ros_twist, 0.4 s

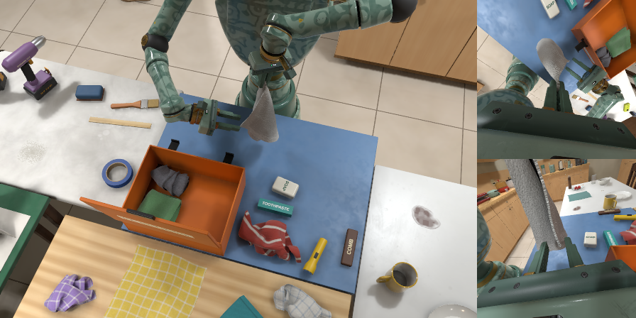R 438 -25 208, -19 93 -31, 98 20 0, 32. L 392 48 382, 4 -15 -99, 55 -82 15, 3. Base. Camera 1169 197 1368, -46 -14 -88, -25 97 -2

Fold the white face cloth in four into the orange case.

right_twist: {linear: {x: -0.011, y: 0.079, z: -0.026}, angular: {x: 0.00, y: 0.00, z: 0.00}}
right_gripper: {position: 0.032}
left_twist: {linear: {x: 0.000, y: 0.000, z: 0.000}, angular: {x: 0.00, y: 0.00, z: 0.00}}
left_gripper: {position: 0.000}
cmd_vel: {linear: {x: 0.000, y: 0.000}, angular: {z: 0.000}}
